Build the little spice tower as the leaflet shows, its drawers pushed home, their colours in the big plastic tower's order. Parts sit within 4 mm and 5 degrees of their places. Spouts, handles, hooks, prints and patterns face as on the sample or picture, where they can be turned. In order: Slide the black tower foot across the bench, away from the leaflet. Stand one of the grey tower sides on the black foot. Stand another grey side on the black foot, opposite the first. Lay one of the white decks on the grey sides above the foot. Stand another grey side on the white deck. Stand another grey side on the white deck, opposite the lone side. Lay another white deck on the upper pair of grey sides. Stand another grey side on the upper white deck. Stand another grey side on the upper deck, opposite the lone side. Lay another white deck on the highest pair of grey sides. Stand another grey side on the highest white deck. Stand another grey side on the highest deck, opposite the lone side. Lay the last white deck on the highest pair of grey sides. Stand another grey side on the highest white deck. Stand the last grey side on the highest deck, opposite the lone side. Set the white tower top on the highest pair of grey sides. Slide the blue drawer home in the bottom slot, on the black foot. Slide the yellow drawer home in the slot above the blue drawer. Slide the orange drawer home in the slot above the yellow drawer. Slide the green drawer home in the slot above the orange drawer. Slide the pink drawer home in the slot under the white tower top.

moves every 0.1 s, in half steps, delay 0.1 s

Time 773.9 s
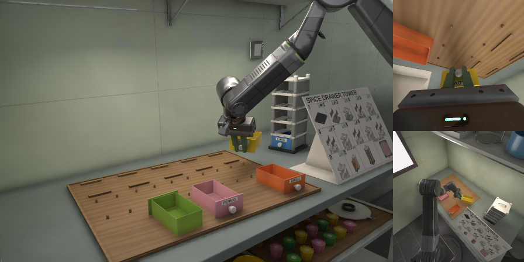C514 R540582503521589540411500545016e586465450

R565502589503524500500
R565502589501522499500
R561502587500518500500
R556500580500516500500
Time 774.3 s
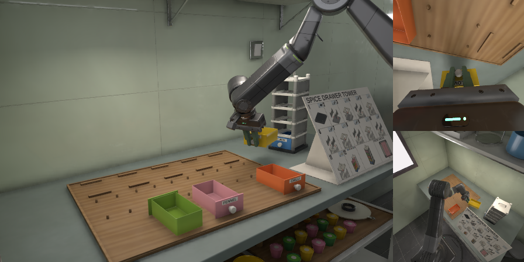C514 R554583523528589536421500561016e590466463

R544500561501512499500
R530500542503508500500
R516498521
R506496505500502500500
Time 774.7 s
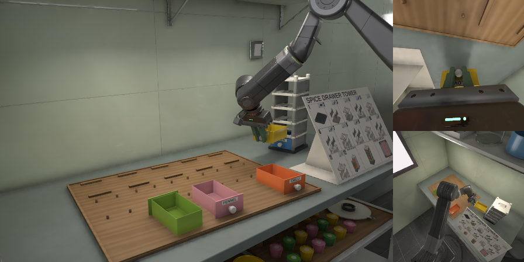C514 R563583538531589533427500568016e594468473

hold
R501498499
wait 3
R503498497
hold
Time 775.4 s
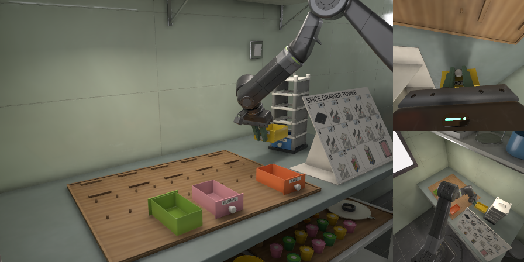C514 R564583538531589533427500569016e594468473

R501498499
hold
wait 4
R509498505
R513500512501500499500
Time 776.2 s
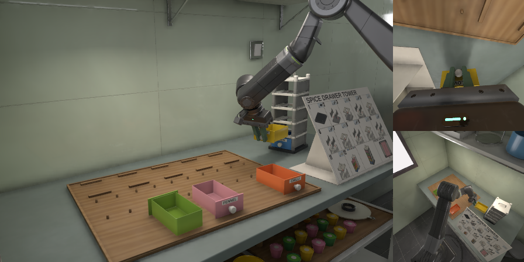C514 R564583538531589533427500569016e594468473

R516500515
R515498514
R516498512
R516498512
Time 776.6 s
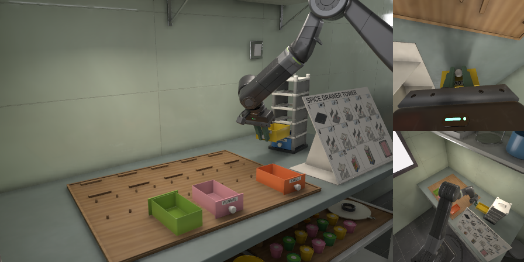C514 R567583541532589533427500569016e595468475

R516498512
R516498512
R515500514
R515500514
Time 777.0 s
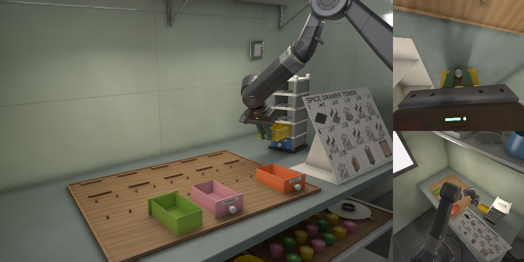C514 R569583544532589533427500569016e596468477

R513500510
hold
R504498501
hold
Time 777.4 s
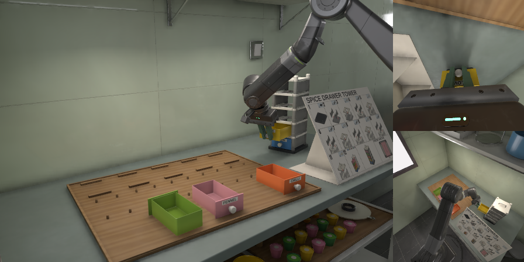C514 R571584546532589533427500569016e597468478

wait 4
R517498514
R531500529
R538500539
R541500541
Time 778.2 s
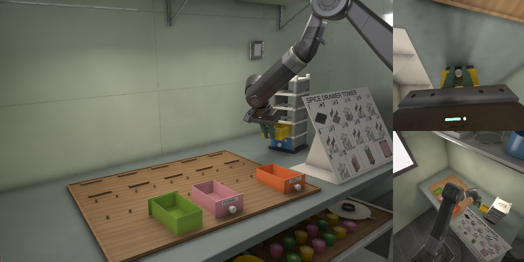C514 R574584550532589533427500569016e598468480

R542498540
R542498540
R539500537
R535500533
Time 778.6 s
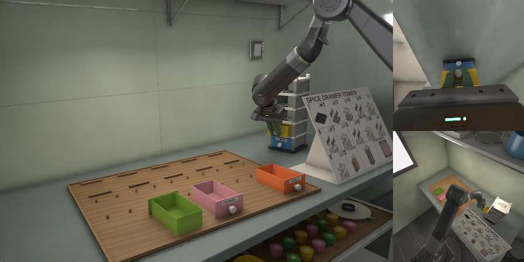C514 R582584558531589533427500569016e603468485

R528500526
R520498519501502499500
R517498514
R514500511
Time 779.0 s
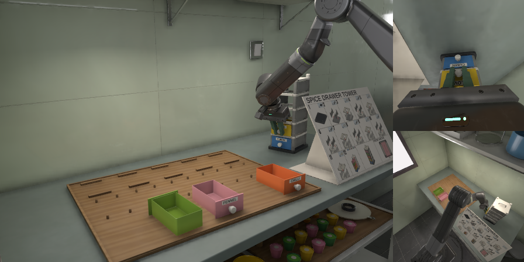C514 R587584563532589533428500569016e605469488

R510500507
hold
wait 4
R506498503500500500524
R504498501
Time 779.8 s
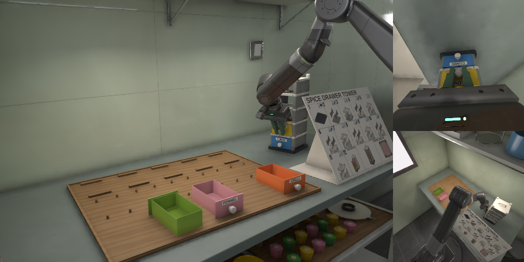C514 R588584564532589533428500569017e606469489

hold
R503496500
hold
hold
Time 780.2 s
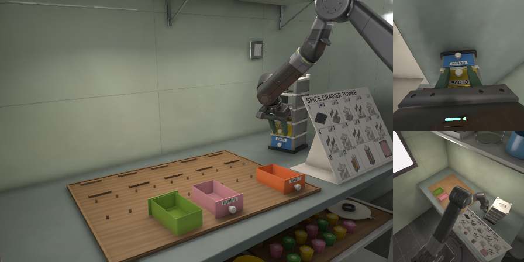C514 R588584564532589533428500569040e606468489

R503500500
hold
R500496497
R488482483
R472466465
R459450450501498499500
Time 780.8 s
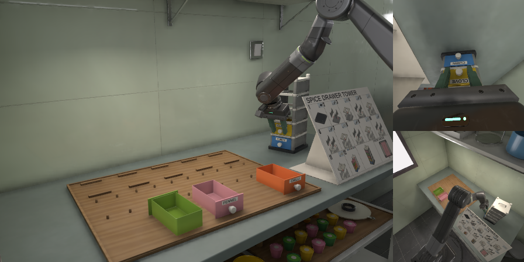C514 R586581562532589533428500569041e606467488

R453440439500494500500
R453434433500482500500
R456434431500472500500
R460440429500466500500
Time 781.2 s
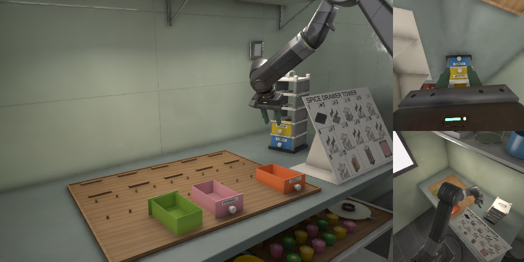C514 R575568548529588537421500561041e605459476

R464444430499464501500
R470450430499464501500
R475456430500464500500
R484460430500464500500
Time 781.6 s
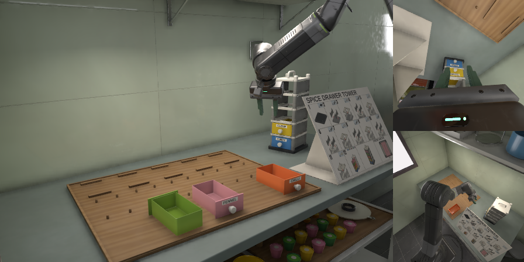C514 R567556532517589543407500538041e611448462

R491464428497464500500
R498468426497464500500
R506474426500464500500
R516480427500464500500
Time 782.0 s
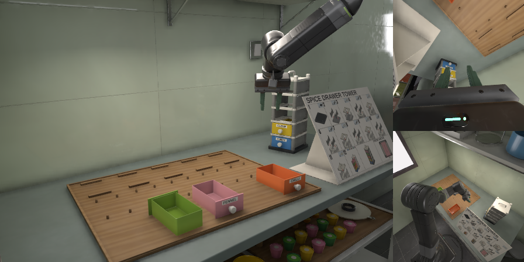C514 R565549516505589546401500510041e619440450

R523482426499464501500
R530486424499464501500
R536488424500464500500
R542488424499464499500
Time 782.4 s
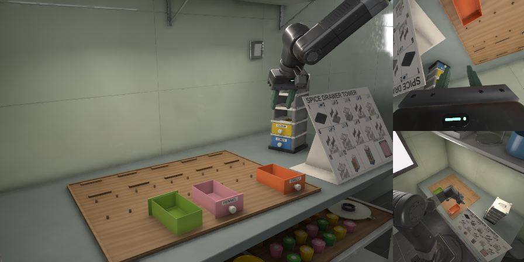C514 R570546500492589545402500482041e633433441

R546488419499464499500
R547486418497466500500
R546486422497470500500
R536488438500478500500
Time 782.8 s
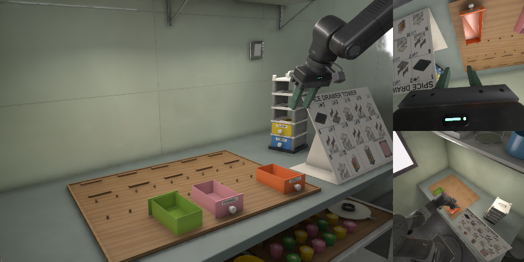C514 R580543482480589541410500456041e650428433

R526492458500486500500
R514498480
R503500494499498499500
hold
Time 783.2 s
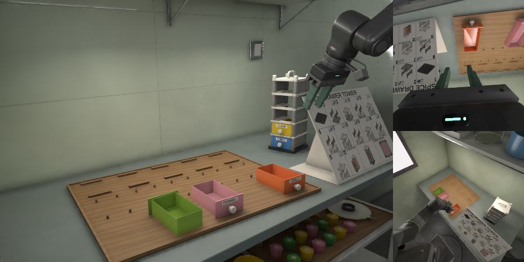C514 R585541474476589539414500448041e662427430

hold
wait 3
R500500503
hold
hold
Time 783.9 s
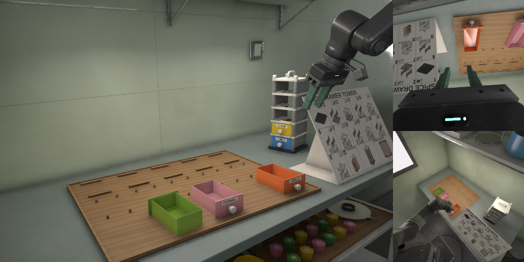C514 R585541474477589539415500448041e662427430

hold
R500504500
R500514500e500514500
R500528500e503530500
R501540501e500540500
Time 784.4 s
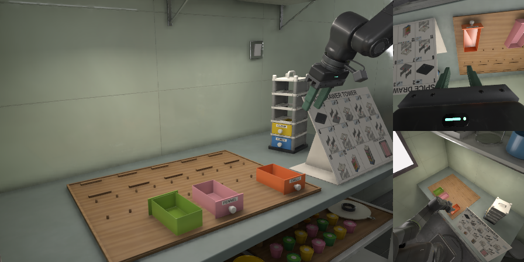C514 R584543474477589539415500448041e661428430

R501550501e493542502
R501550501e494542500
R500544500e499542501
R500542500e500542500
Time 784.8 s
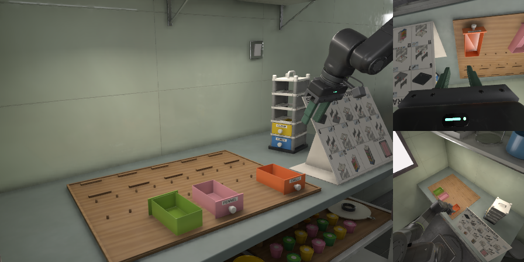C514 R584553474477589539415500448041e660438430

R500542500e500542500
R503540500e503542500
R501540499e503540500
R500540500e500540500
